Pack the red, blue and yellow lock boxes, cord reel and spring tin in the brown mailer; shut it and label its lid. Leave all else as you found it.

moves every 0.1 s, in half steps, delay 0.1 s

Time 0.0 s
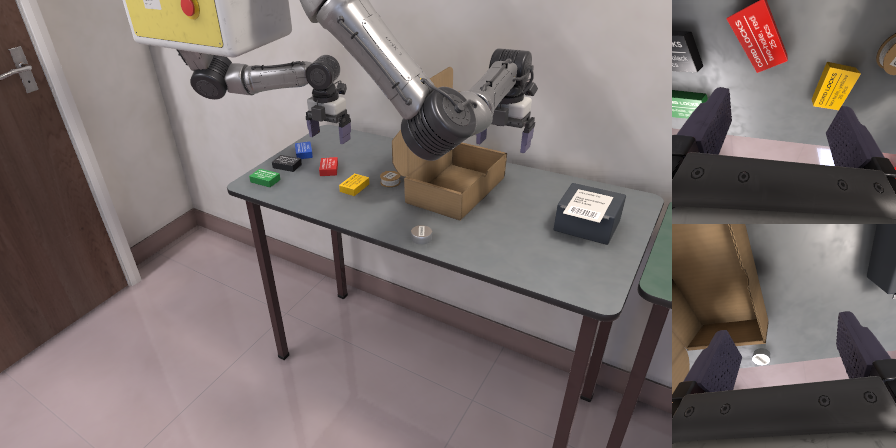C534 R587643536500600500582500442094e538598470 L484656591500600500582500442094e406614616

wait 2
R500498500e502506499 L500498500e501508502
Re505512496 Le501516504
Re507518495 Le504522505
Re507522495 Le505526507
Re509526497 Le507532506
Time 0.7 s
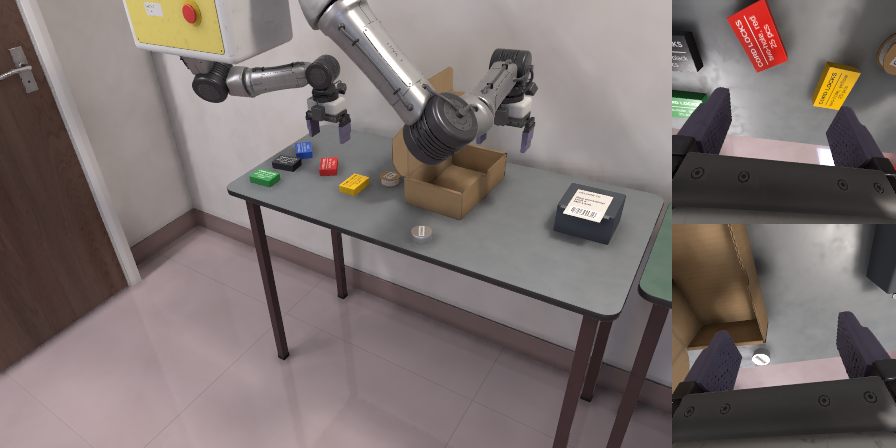C534 R587643535500600500582500442094e539601469 L484656591500600500582500442094e406618617

Re509530497 Le507536506
Re509530497 Le508536505
Re511528496 Le509534507
Re510526498 Le509532507
Re508524499 Le508528504
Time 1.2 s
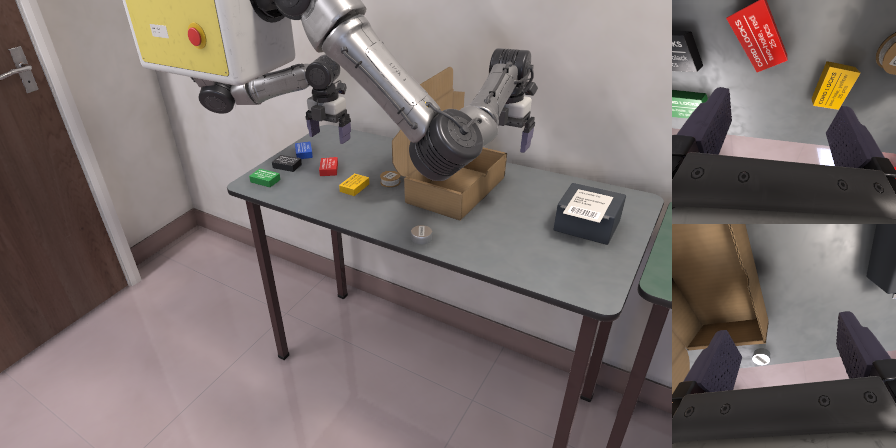C534 R587643535500600500582500442094e542609468 L484656591500600500582500442094e408627619

R500502500e506518500 L500502500e507522502
Re506514500 Le505516502
hold
L500500500
hold
